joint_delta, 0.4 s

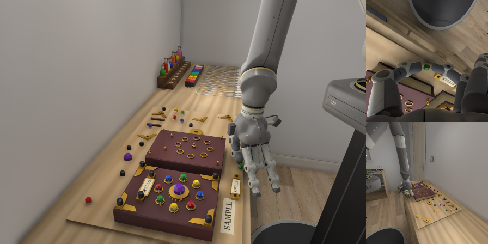R joints 16 33 -1 142 3 6 -116, 367 -89 23, 0 0 -100, -6 100 0, 21, tips 0 -24 158, 30 122 160, 0 21 160, -30 122 160. Torso joints 799. Base. Camera 707 467 502, -22 -85 -47, -97 24 3

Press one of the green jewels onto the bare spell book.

R502511502497502490503500t500500500i500504496m500500500r500504496 B500500500
